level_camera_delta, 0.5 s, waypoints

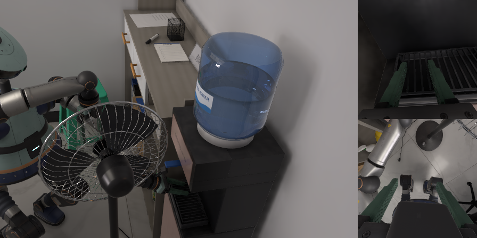R -246 837 957, 0 100 0, -51 0 -86, 80. L 126 1137 980, 86 45 22, 25 0 -97, 43. Camera 1768, 6 61 79, 100 -9 0

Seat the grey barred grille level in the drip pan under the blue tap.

R500500500 L500511500500500500491
